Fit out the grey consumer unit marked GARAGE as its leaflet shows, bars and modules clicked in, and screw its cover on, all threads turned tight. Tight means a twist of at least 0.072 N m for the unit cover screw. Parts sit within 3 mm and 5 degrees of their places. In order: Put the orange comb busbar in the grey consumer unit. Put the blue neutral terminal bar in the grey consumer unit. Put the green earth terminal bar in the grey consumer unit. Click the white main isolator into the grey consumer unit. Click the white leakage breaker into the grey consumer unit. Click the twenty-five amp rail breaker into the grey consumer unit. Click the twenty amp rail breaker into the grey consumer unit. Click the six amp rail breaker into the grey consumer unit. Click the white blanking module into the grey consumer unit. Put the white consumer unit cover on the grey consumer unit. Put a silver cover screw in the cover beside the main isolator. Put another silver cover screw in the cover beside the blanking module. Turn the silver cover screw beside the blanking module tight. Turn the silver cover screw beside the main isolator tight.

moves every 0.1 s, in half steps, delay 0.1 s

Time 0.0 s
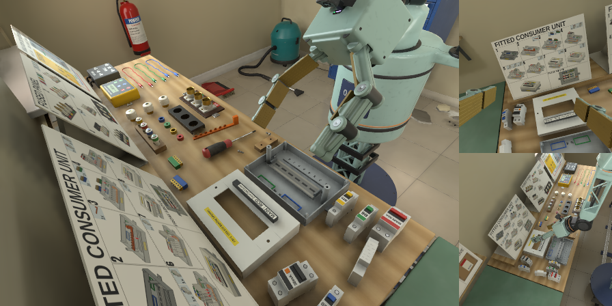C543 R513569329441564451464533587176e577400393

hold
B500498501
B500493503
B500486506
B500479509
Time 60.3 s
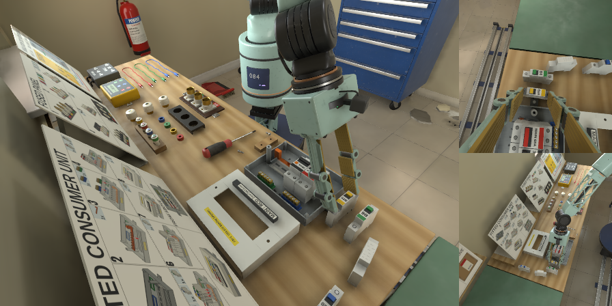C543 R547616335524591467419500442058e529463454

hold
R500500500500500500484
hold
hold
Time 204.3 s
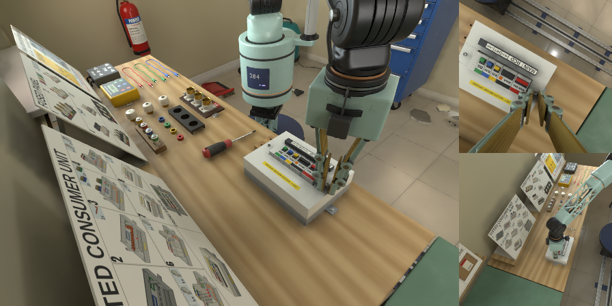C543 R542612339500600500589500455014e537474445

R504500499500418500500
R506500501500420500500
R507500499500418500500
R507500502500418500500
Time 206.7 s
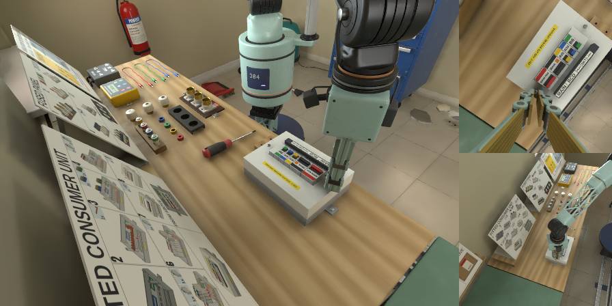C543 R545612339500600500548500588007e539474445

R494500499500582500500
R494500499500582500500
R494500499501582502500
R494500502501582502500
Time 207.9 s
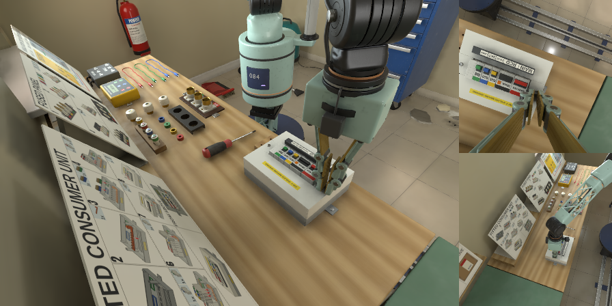C543 R541612339500600499571500430007e537474445

R501500504503528500500
hold
hold
R504500502502492499505
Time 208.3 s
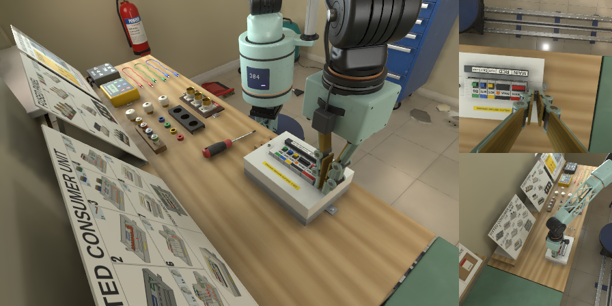C543 R541612339499600500556500417007e536474445

R506500501502464499500
R507500499502434499500
R507502497500420500500
R506502495500416500500
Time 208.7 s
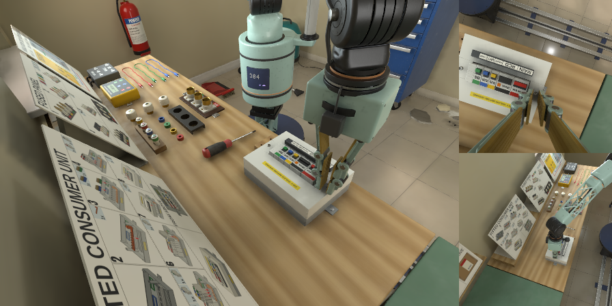C543 R542612339500600500584500445013e537475445

R506500498500418500500
R506500498500418500500
R507500499500418500500
R507500499500418500500
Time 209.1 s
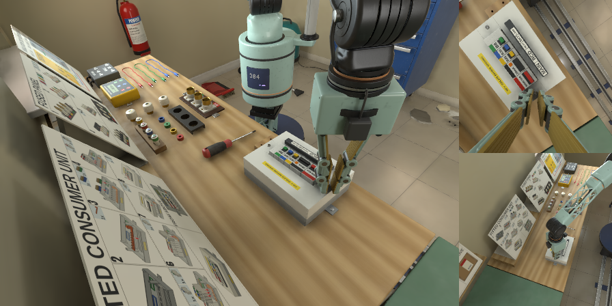C543 R543612338500600500600500496013e537475444

R507500502500420500500
R505500503500418500500
R505500503500418500500
R504500505500418500500
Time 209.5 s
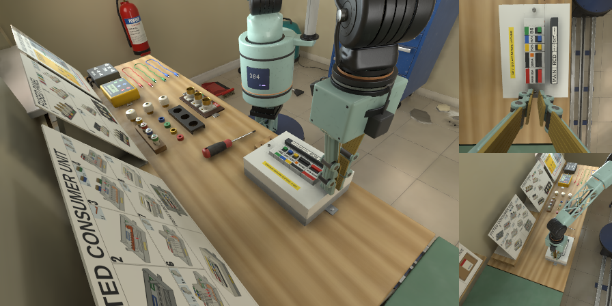C543 R544612339500600500584500554013e538475445

R504500505500418500500
R504500505500418500500
R502500506500418500500
R502500506500420500500
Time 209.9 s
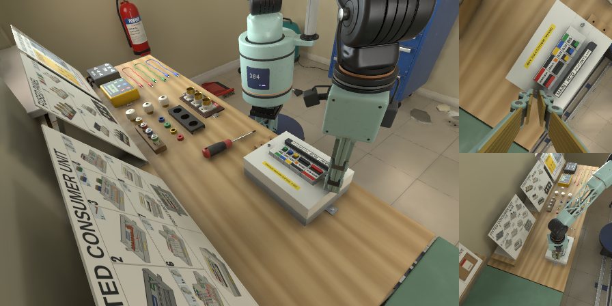C543 R545612340500600500530500595013e539474445

R499498506500420500500
R499500506500418500500
R498500507500418500500
R498500507500420500494
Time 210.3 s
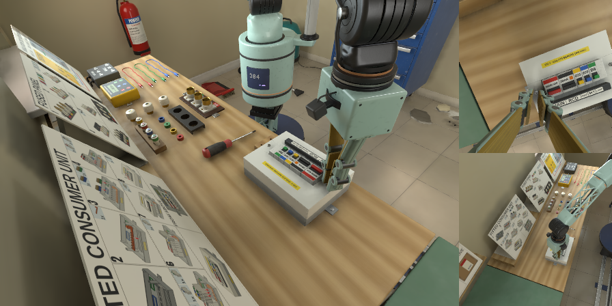C543 R545612341500600500477500597013e539473446

R500500503500466500500
R500500497500532500500
R502500496502574499500
R501500494500584500500
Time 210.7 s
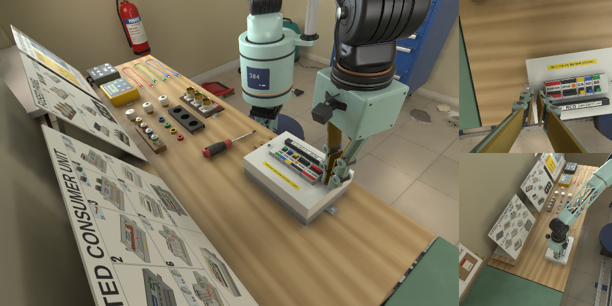C543 R545612341500600500471500596008e539472446

R499500496500582500500
R499500496500582500500
R497500497500584500500
R497500497500584500500
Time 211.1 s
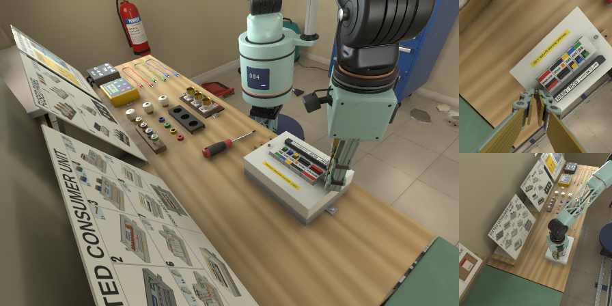C543 R545612340500600500531500595008e539474445

R496500498500582500500
R494500499500582500500
R494500499500584500500
R494500499500584500500
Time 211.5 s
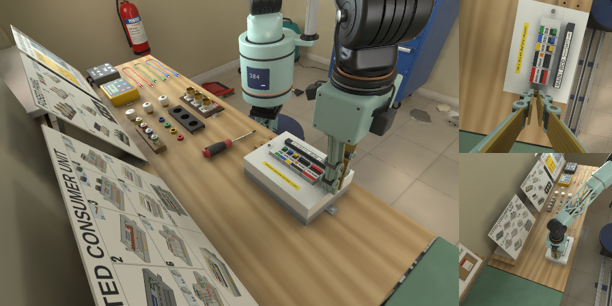C543 R544612339500600500580500560008e538475445

R494500502501582502500
R494498502501582502500
R495498504500582500500
R494498505500582500500
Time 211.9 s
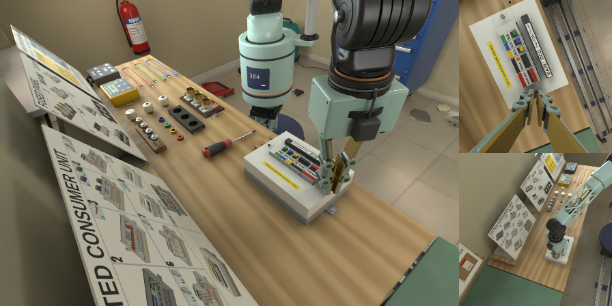C543 R542612338500600499600500495008e537475445

R495498507502582499500
R495498507503582500500
R498498507503582500500
R498498507503582500500
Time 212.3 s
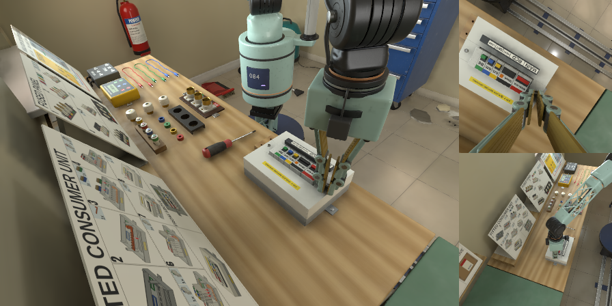C543 R541612339500600499583500445008e537474445

R499498506502552499505
R504498502501488502500
R507498499501438502500
R509500498503418500500
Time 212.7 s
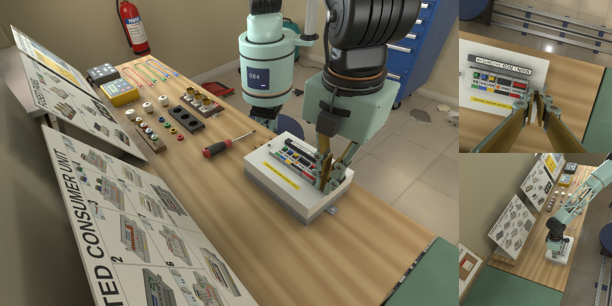C543 R542611339500600500578500437013e537474445

R506502498502416499500
R506502498500416500500
R507498499500418500500
R507502499500418500500
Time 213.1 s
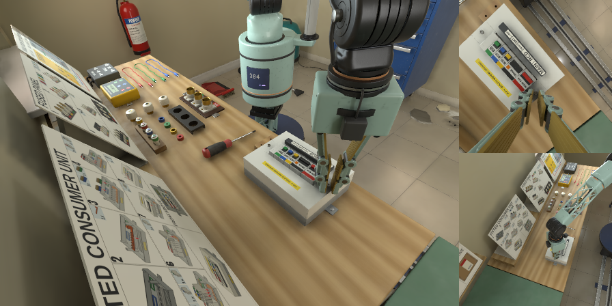C543 R543611339500600500600500495013e538475444

R506502501500418500500
R507500502500418500500
R505500503500420500500
R505500503500420500500
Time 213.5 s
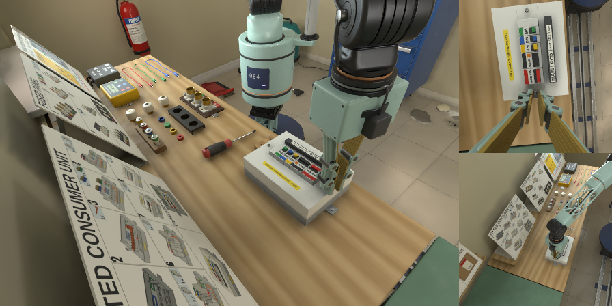C543 R544612339500600500585500553013e538475445

R504500505500418500500
R504500505500418500500
R502500506500418500500
R502500506500418500500
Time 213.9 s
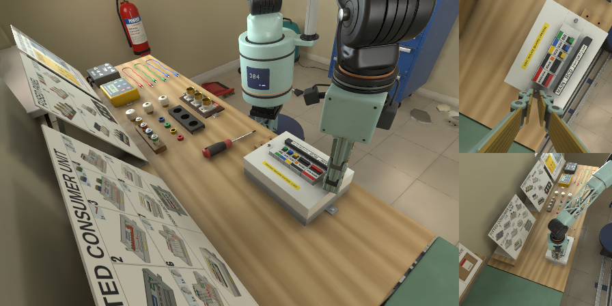C543 R545612340500600500539500592013e539474445

R502500506500418500500
R499500506500418500500
R499500506500420500500
R498500507500418500500
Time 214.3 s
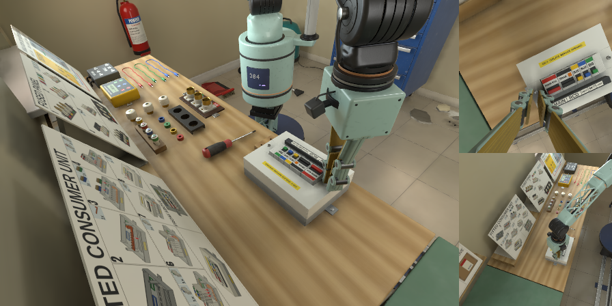C543 R545612341500600500479500598013e539473446

R499500506500434500494
R498500501500492500500
R501500494500552500500
R501500494502580499500
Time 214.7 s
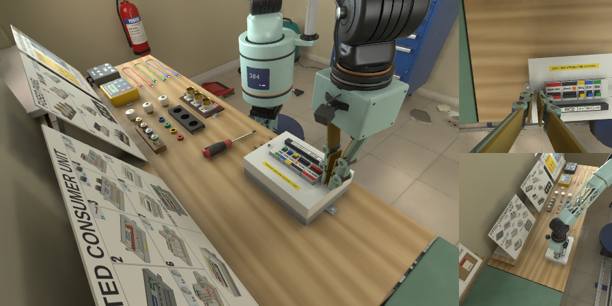C543 R545612341500600500469500595008e539473446

R501500494500584500500
R498500494500584500500
R496500495500584500500
R495500497500582500500
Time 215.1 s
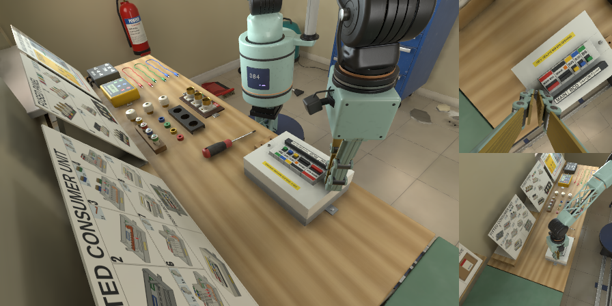C543 R545612340500600500530500595008e539474445

R496500498498582501500
R494500499498584501500
R494500499500584500500
R493500501502582499500
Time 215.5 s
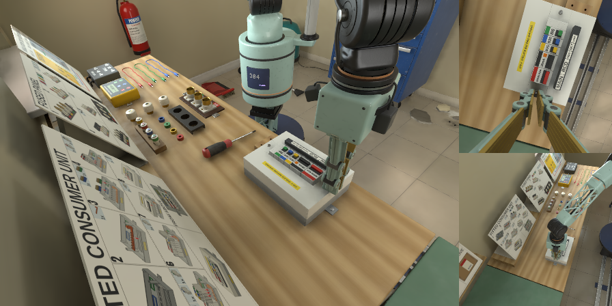C543 R544612339500600499580500561008e538475445

R494500502503582500500
R493500503501582502500
R494500505501584502500
R494500505501582502500
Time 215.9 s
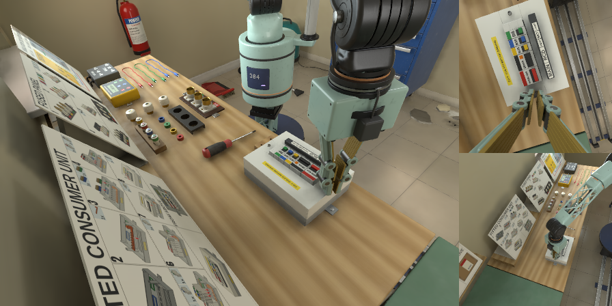C543 R543612338500600499599500512008e538475444

R495500507503582500500
R495500507503582500500
R496500508500582500500
R496500508500582500500
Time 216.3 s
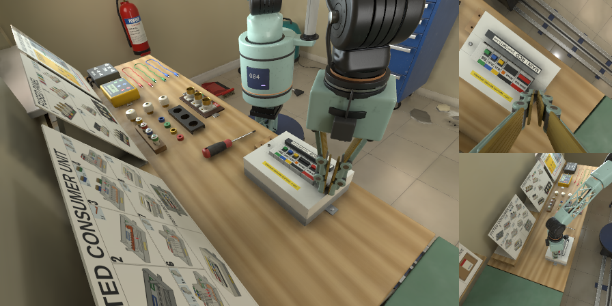C543 R541612338500600499584499446008e537474445

R499500508503580500500
R501500507504556499500
hold
hold
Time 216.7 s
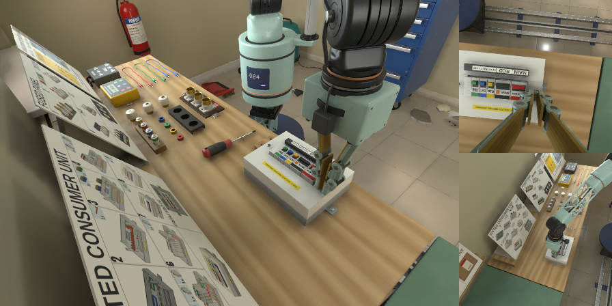C543 R540612339500600499556499417008e536474445

hold
R506500501500466500505
R507498499500432500500
R509498498503416500500
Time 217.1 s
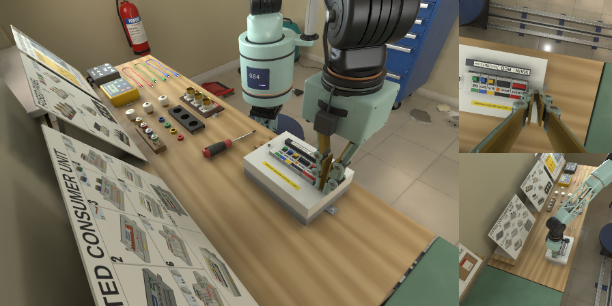C543 R541612339500600499574500433013e537474445

R507502497503416500500
R507502497500418500500
R507500499500418500500
R506500501500418500500
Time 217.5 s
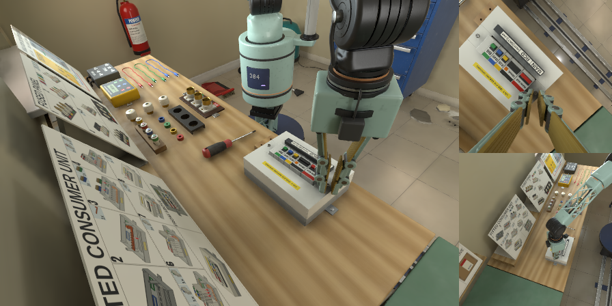C543 R542612339500600500598500481013e537475444

R506502501500418500500
R506500501500418500500
R507500502500418500500
R505500503500418500500
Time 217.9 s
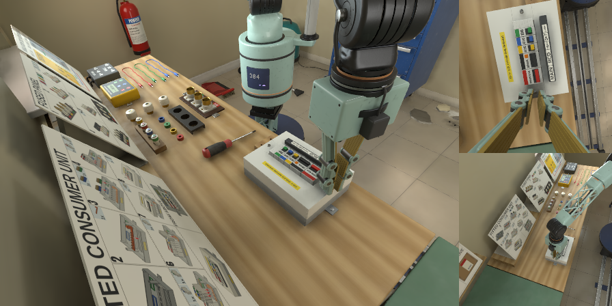C543 R544612339500600500591500541013e538475445

R504500505500418500500
R504500505500420500500
R504502505500420500500
R502500506500418500500
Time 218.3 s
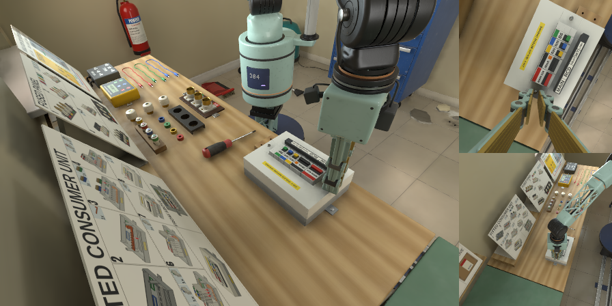C543 R545612340500600500551500586013e539474445

R502500506500418500500
R501500507500418500500
R499500506500418500500
R498500507502418499500
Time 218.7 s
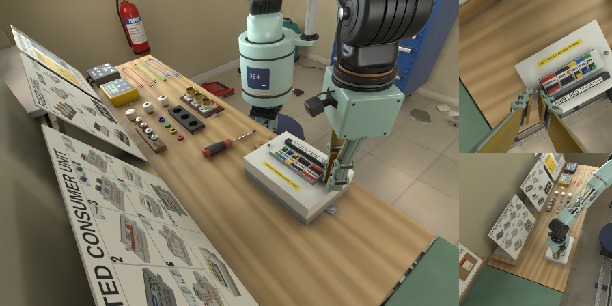C543 R545612341500600500485500599013e539473446

R498500507502422499494
R500500503500468500500
R500500497500532500500
R501500494500572500500
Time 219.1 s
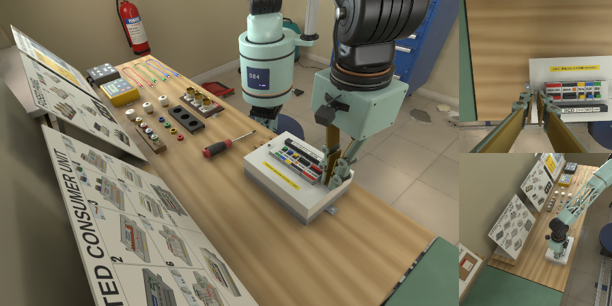C543 R545612342500600500464500593008e539473446

R501500494500584500500
R499500496500584500500
R499500496500584500500
R497500497500584500500
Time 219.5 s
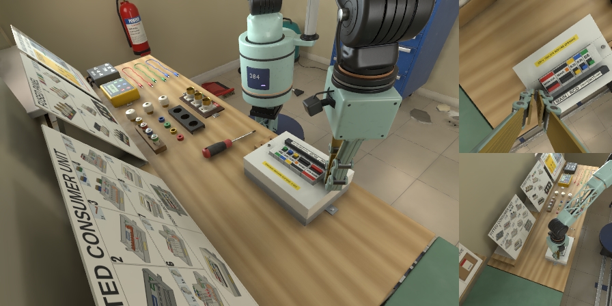C543 R545612340500600500524500597008e539474445

R496500498500582500500
R496500498500582500500
R494500499500584500500
R494500499500584500500
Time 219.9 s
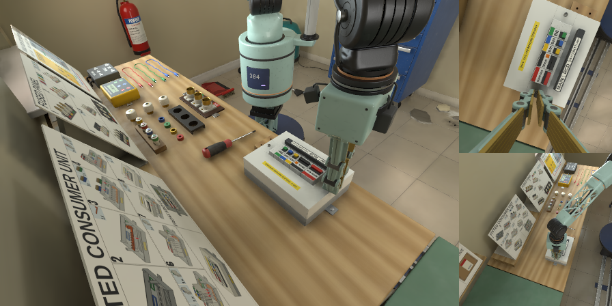C543 R544612339500600500570500571008e538475445

R493500501501582502500
R494500502501582502500
R494500502501584502500
R494500505500584500500
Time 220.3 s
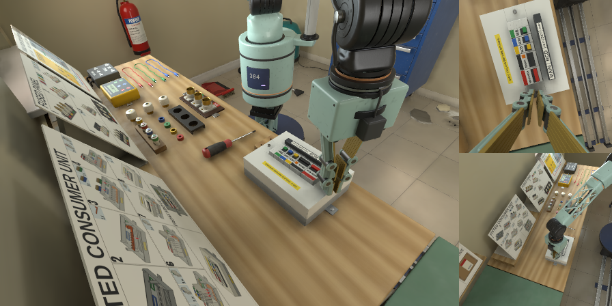C543 R543612338500600499598500518008e538475444

R494500505500582500500
R495500507503582500500
R495500507503582500500
R496500508503582500500
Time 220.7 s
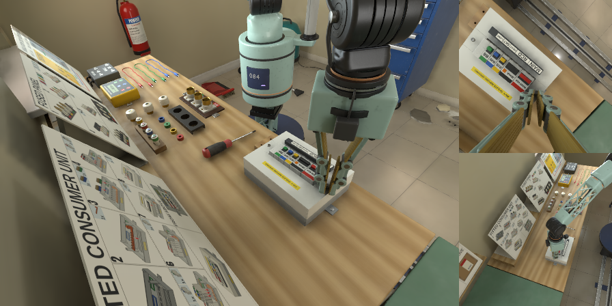C543 R541612338500600500587500451008e537475445

R498500507500584500500
R501500507503552500505
R504500502503488500500
R507498499503438500500
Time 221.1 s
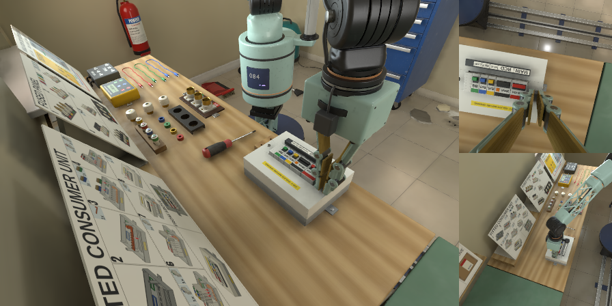C543 R541612339500600500568500427013e537474445

R507500497500418500500
R506500498500416500500
R506500498500418500500
R506500498500418500500
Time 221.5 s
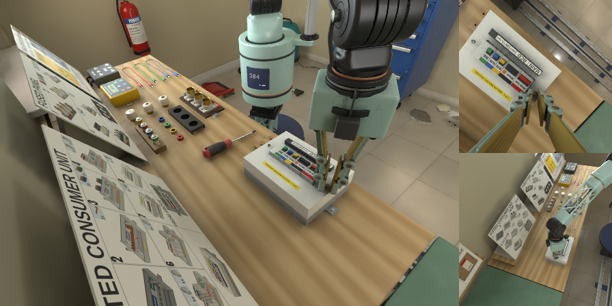C543 R542612339500600500598500479013e537475445

R507502499500418500500
R506500501500418500500
R506500501500418500500
R505500503500418500500
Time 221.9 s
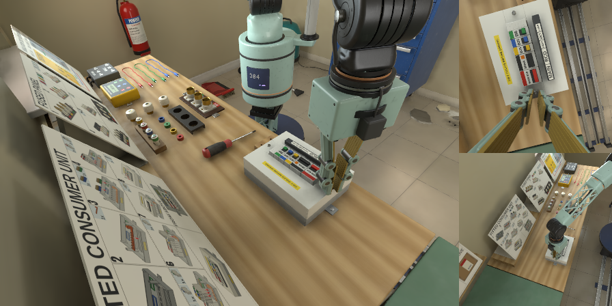C543 R544612339500600500595500532013e538475444

R505500503500418500500
R504500505500420500500
R504502505500420500500
R504504505500418500500
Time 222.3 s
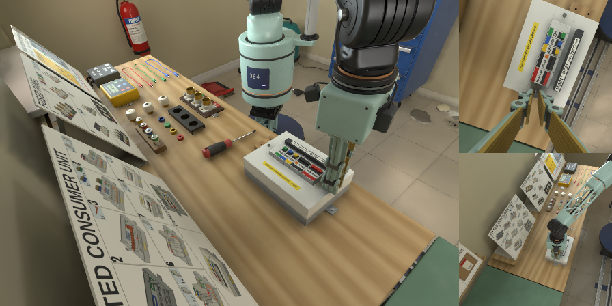C543 R545612340500600500553500585013e539474445

R502504506500418500500
R501504507500418500500
R498504507500418500500
R498504507500418500500
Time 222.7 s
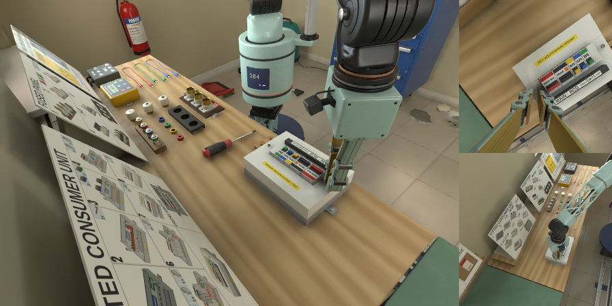C543 R545612341500600500494500600013e539473446

R497504505500418500500
R497504505500434500494
R498504501500492500500
R497504497500552500500
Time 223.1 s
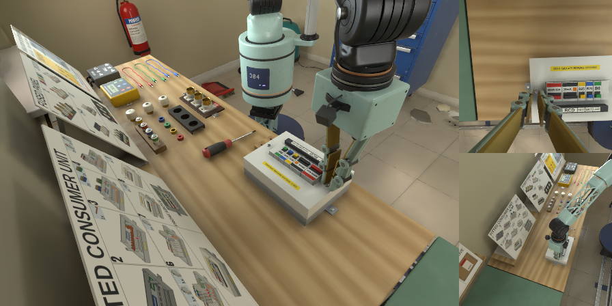C543 R545612342500600500457500590008e539472446

R499504493500580500500
R498504494500584500500
R498504494500586500497
R496504495500586500500
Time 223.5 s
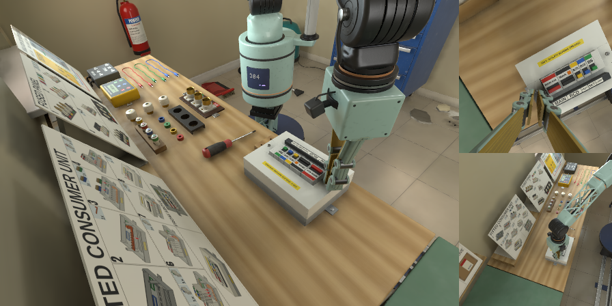C543 R545612340500600500514500599008e539474445

R495504497500584500500
R495504497500584500500
R494504499500584500500
R493504501500584500500
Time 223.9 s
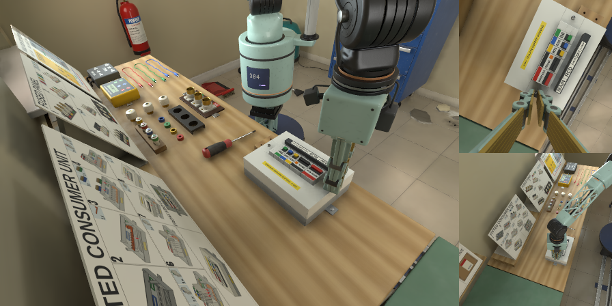C543 R545612339500600500568500573008e538475445

R493504501500586500500
R493504501501586502500
R493504503501584502500
R494504505501584502500
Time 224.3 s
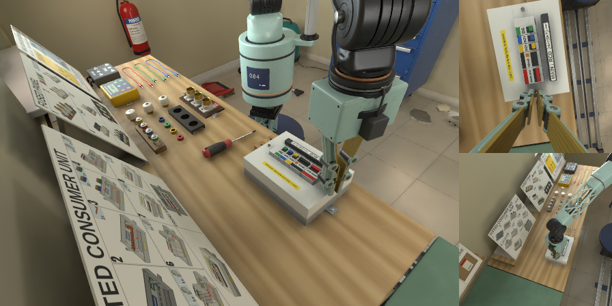C543 R543612338500600499596500528008e538475444

R494504505502586499500
R495504507503584500500
R495504507503584500500
R496504508501584502500
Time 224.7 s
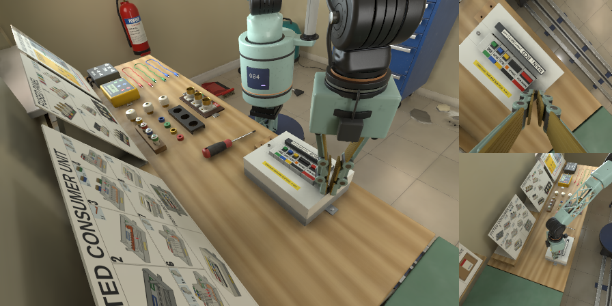C543 R542612338500600499595500468008e537475444

R498504510502586499500
R498504510502582499500
R501504507503556500500
R502504506503524500500
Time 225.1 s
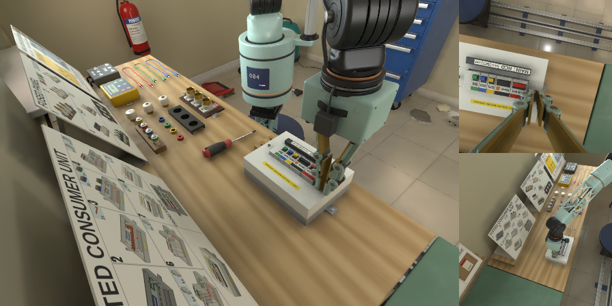C543 R540612339500600499561499421008e536474445

hold
hold
R507502502502468499505
R508500501502434499500
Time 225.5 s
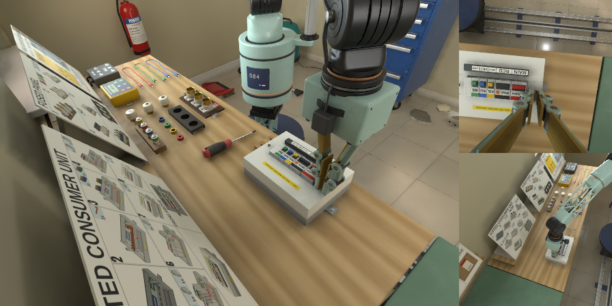C543 R540612339500600499559500419008e536474445

R510498500501418502500
R510498500500418500500
R507500497500418500500
R504500499500418500500
